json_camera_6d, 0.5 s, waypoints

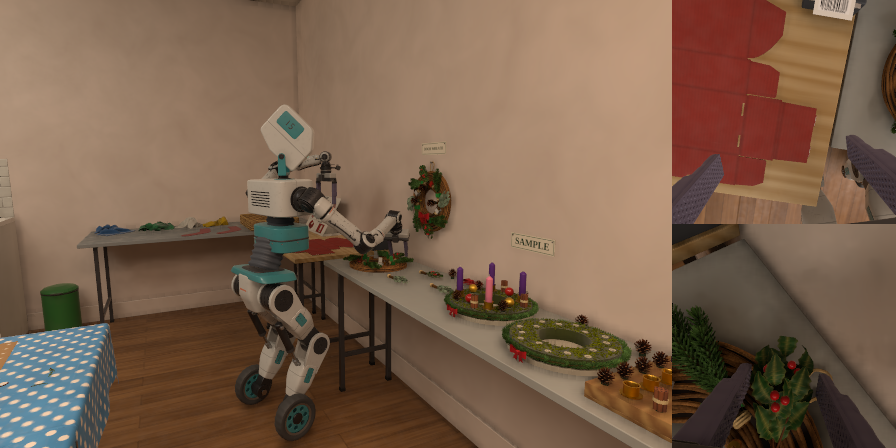R 342 166 2286, 18 79 59, 94 3 -34, 68. L -55 -132 2468, 2 99 14, 64 10 -76, 128. Base. Camera 535, -2 -99 -14
{"right": {"position": [0.342, 0.166, 2.286], "rotation": [0.285, -0.618, 0.733, 0.941, 0.033, -0.338], "gripper": 0.068}, "left": {"position": [-0.055, -0.132, 2.468], "rotation": [0.765, -0.103, 0.635, 0.643, 0.098, -0.759], "gripper": 0.128}, "base": [0.000, 0.000, 0.000]}

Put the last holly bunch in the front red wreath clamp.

{"right": {"position": [0.317, 0.121, 2.225], "rotation": [0.146, -0.650, 0.745, 0.954, -0.108, -0.281], "gripper": 0.068}, "left": {"position": [-0.055, -0.132, 2.468], "rotation": [0.765, -0.103, 0.635, 0.644, 0.098, -0.759], "gripper": 0.128}, "base": [0.000, 0.000, 0.000]}
